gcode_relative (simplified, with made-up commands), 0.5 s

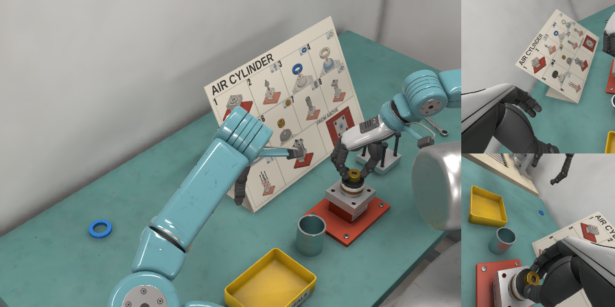R 514 -99 126, 1 -1 -100, 59 81 0, 20, tips 16 29 124, 23 64 125, 7 64 124. L 526 191 231, 0 0 -100, -96 28 0, 63, tips 15 -8 125, 21 -86 126, 4 -86 126. Base. Camera -159 617 1005, 64 -40 -66, -52 -85 0

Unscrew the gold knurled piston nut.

T1 G91 G1 X1.0 Y-0.3 Z-0.7 A-0.1 B0.1 C56.7 S4.9
T1 M100 (thumb) -1.1 -0.1 0.8
T2 G91 G1 X0.0 Y0.0 Z0.0 A0.0 B0.0 C0.0 S63.5
